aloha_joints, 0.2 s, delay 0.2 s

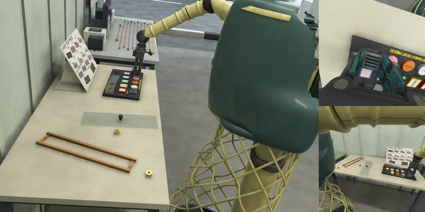R joints 97 50 47 78 -71 -51 -7, 812 -472 63, 3 7 -100, -44 90 6, 43. Torso joints 844. Base. Camera -65 1193 835, 33 -81 -48, -89 -44 13
[1.691, 0.869, 0.812, 1.361, -1.240, -0.893, -0.119, 0.39, 0.844, 0.000, 0.000, 0.000]

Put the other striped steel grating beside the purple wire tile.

[1.679, 0.859, 0.809, 1.353, -1.236, -0.880, -0.111, 0.28, 0.844, 0.000, 0.000, 0.000]
